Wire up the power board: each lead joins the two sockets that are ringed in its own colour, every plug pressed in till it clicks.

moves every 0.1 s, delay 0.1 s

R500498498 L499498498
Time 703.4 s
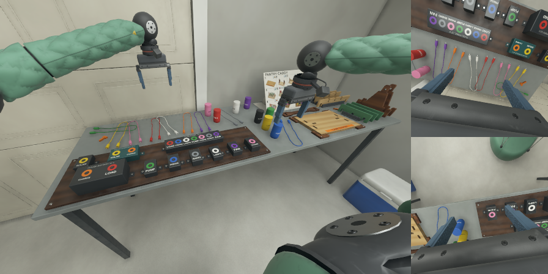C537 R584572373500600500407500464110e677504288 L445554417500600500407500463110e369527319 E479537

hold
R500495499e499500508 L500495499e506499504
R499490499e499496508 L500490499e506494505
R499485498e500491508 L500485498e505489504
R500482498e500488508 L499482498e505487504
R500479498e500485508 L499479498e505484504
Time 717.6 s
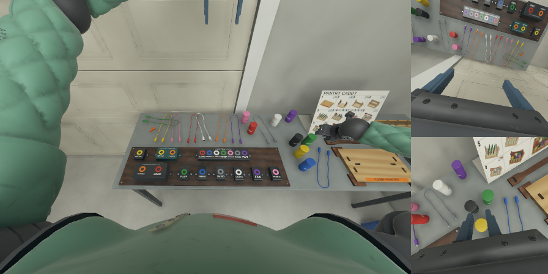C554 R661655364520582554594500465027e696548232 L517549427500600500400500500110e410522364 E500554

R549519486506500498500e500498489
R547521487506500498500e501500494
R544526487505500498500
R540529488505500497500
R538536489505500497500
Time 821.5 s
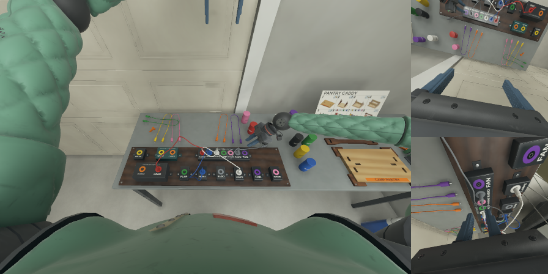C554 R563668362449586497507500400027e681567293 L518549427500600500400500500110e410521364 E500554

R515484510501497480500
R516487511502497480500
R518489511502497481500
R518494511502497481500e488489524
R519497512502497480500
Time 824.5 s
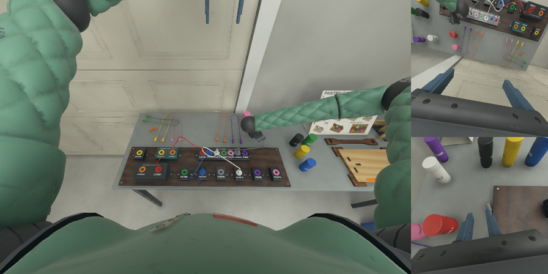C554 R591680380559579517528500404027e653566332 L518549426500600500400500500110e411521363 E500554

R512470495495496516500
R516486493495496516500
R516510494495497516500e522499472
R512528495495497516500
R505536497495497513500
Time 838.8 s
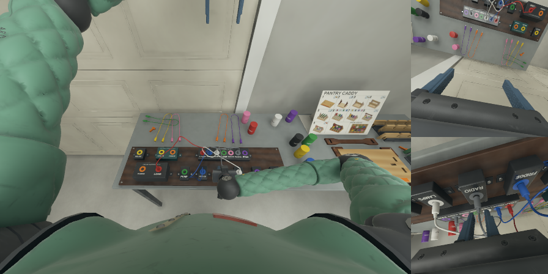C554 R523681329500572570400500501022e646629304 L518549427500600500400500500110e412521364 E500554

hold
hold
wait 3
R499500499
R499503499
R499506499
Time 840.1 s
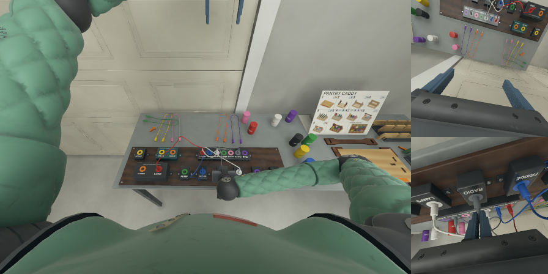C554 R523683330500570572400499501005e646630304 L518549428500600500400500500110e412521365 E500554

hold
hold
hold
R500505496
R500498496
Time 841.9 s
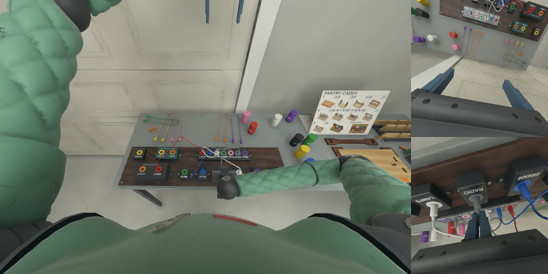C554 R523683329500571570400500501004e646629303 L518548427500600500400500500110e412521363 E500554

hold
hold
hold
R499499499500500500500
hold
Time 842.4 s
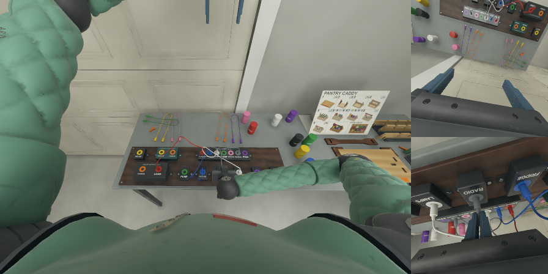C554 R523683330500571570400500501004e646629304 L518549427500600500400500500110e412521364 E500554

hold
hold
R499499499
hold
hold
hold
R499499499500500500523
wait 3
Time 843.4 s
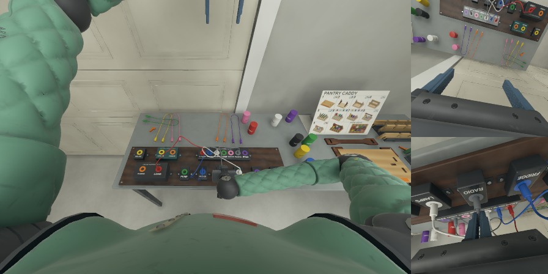C554 R523683330500571570400500501012e646629304 L518549427500600500400500500110e412521364 E500554

hold
R499495496498500500500
R499490491496500500500
R499481489493500500500
R499471488489500500500e503488510
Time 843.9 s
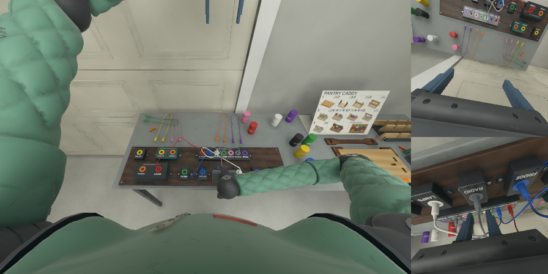C554 R523680328500574567400500501027e647629304 L518549427500600500400500500110e412521364 E500554

R500467499486500500500e504481516
R500467515484500500500e505474521
R502473531483500500500e506470521
R503480541483500500500e507468520
R506487544484500500500e506471516
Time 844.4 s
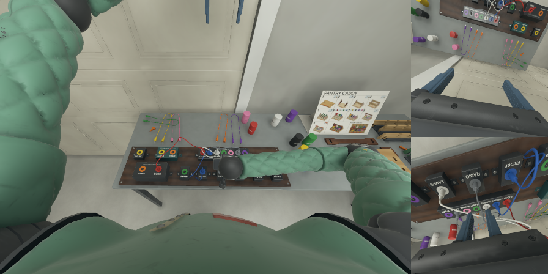C554 R524665335500589545400500501027e649616313 L518548427500600500400500500110e412521364 E500554

R508489544483500500500e506473515
R511492540482500500500e505477512
R514494537482500500500e503480510
R516496534481500500500
R516498530482500500500
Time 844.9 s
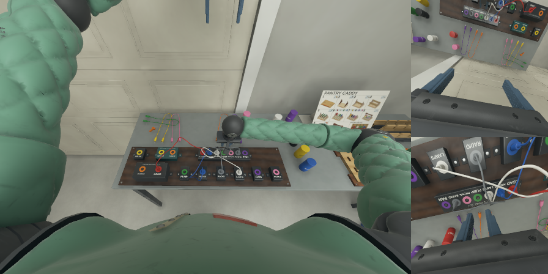C554 R530662357500599515400500501027e652605319 L518548427500600500400500500110e411521363 E500554

R516499529482500500500
R517499530482500500500
R517500530482500500500
R516503529482500500500
R515508529482500500500
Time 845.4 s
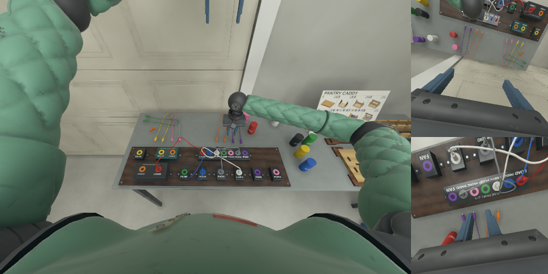C554 R538662371500599485400500501027e650602322 L518548427500600500400500500110e411521363 E500554

R513512529482500500500
R512517528482500500500e473506521
R510522527482500500500
R509527526483500500500
R508533523483499499500e459507526
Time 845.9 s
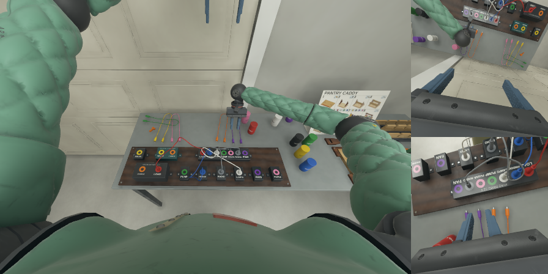C554 R546670387499588452400499501027e640603330 L518548426500600500400500500110e411521363 E500554

R506534517485499499500e460503526
R503533510488500500500e462505523
R501529503491500500500e469504517
R500520500495500499500e474502514
R500511499498500499500e480503510
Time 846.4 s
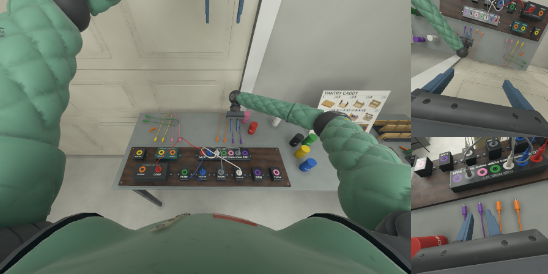C554 R549688395499572430400500501027e624605339 L518548426500600500400500500110e411521362 E500554

R500504499499500500500
hold
hold
R499500498
R499504492501501500500
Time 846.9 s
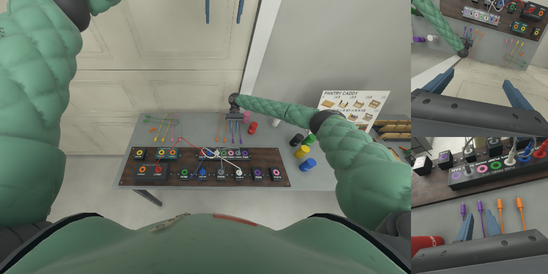C554 R549691395499570429400500501027e623606340 L518549426500600500400500500110e411521363 E500554

R499510486500502500500
R499515481500503499500
R499516480
R499514484500502500500
R499512487
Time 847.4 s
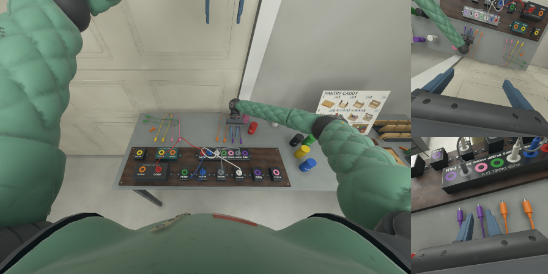C554 R549699387497571429400500504027e626611336 L518549426500600500400500500110e411521363 E500554

R498510492
R499508495
R499504497
R499500498
hold
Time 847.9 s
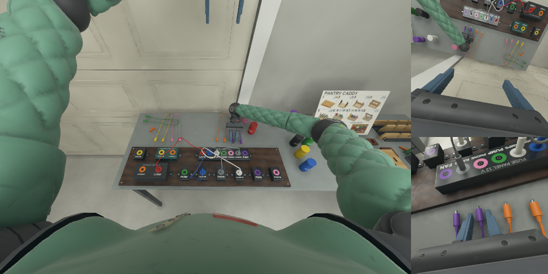C554 R549702385497570429400500505027e626613335 L518549426500600500400500500110e411521363 E500554

hold
R499499498501500500473
hold
hold
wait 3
R499497499501500500500
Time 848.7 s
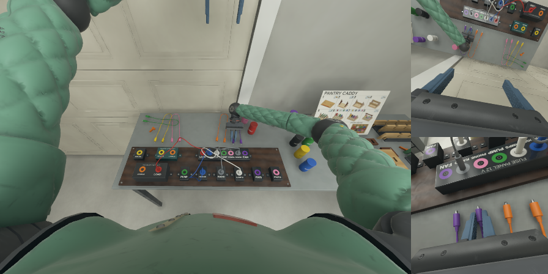C554 R549702385497571430400500505013e626612334 L518549426500600500400500500110e411521363 E500554

R499492499503499500500
R499484499507497500500e503490505
R499477499510494500500
R500472499513493500500
R500471497514493500500
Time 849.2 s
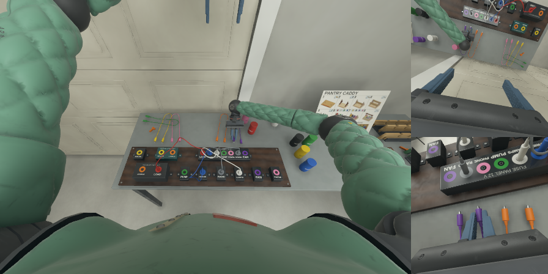C554 R549694385501580440400500498013e633606334 L518548426500600500400500500110e411521363 E500554

R502469496516492501500
R502470494516491501500
R502471493516491502500
R502472493516492502500e518483493
R503473492516492503500e520482491
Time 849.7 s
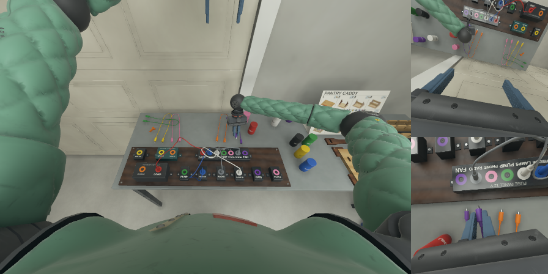C554 R550680383506594467402500482013e646595329 L518548426500600500400500500110e411521363 E500554

R503473491515491503500
R503474490515491504500
R503475490515492505500
R504475490516492505500
R504477489516491505500
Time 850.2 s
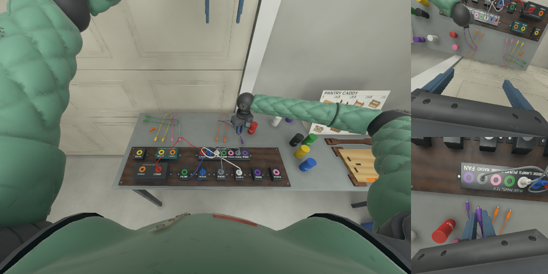C554 R552668379502600492405500469013e656589322 L518548426500600500400500500110e411521363 E500554

R504479488515491506500
R505482486514492507500
R507487483515492507500
R509494480515491507500
R510501478514491508500
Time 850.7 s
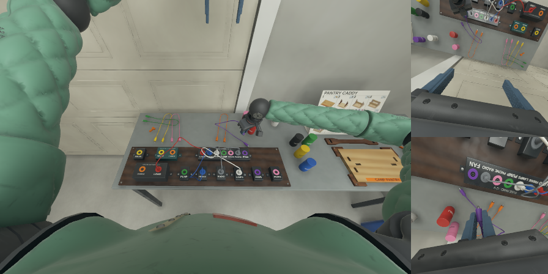C554 R555659372490598519411500454013e670584307 L518548427500600500400500500110e411521363 E500554

R509506478514492508500
R508511479514491509500
R507514481514491509500
R507518483513492510500
R506522484513492510500e512499469
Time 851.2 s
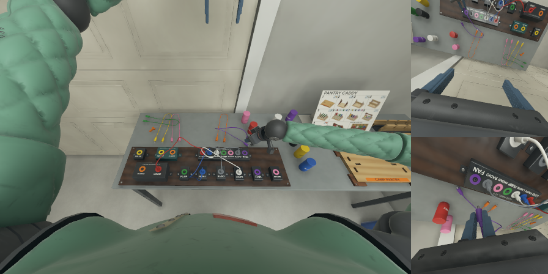C554 R560665362471587540420500441013e682583285 L518548427500600500400500500110e411521364 E500554

R504524488512492510500
R502526493510492509500
R501524497508494507500
R500519498506496505500
R499511499504498503500
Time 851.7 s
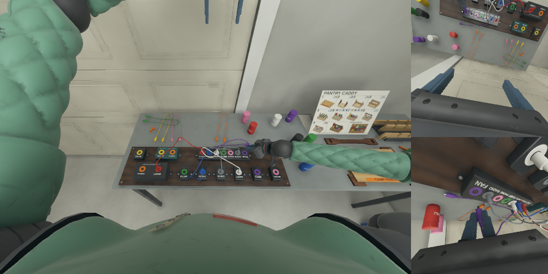C554 R562679358452572550428500430013e686586272 L518549427500600500400500500110e410521364 E500554

hold
hold
hold
hold
R499505499
R499511499
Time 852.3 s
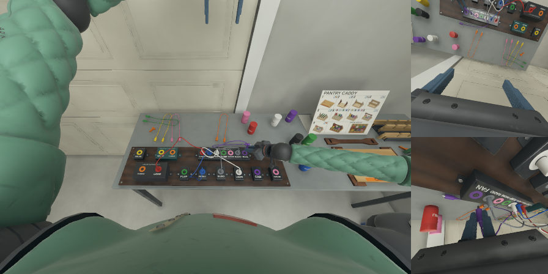C554 R562680358451571550429500430013e686587271 L518549427500600500400500500110e410521364 E500554

R499514499
R499513498
R499512498
R499509499
R499507499
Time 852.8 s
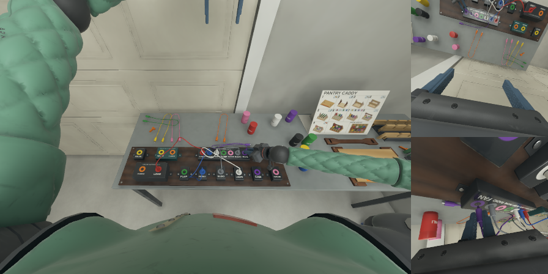C554 R562687358451571550429500430013e684590271 L518549427500600500400500500110e410521364 E500554

R499507498
R499509498
R499510498
R499508498
hold
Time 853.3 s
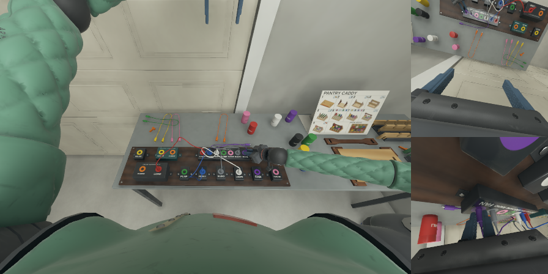C554 R562690359450570551429501430013e684593271 L518549427500600500400500500110e411521364 E500554

hold
R499502499
R499497499
R499496498
hold
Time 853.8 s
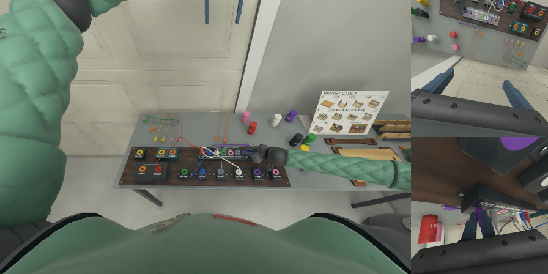C554 R562690359451571550429500430013e684592272 L518549428500600500400500500110e411521364 E500554

hold
hold
R499498498
hold
hold
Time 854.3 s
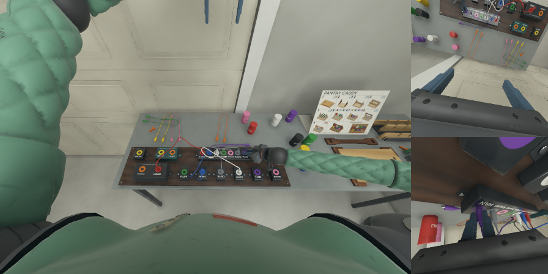C554 R562690358451571550429500430013e684592271 L518548427500600500400500500110e410521364 E500554

hold
R499498499
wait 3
R499498499501500500514
hold
hold
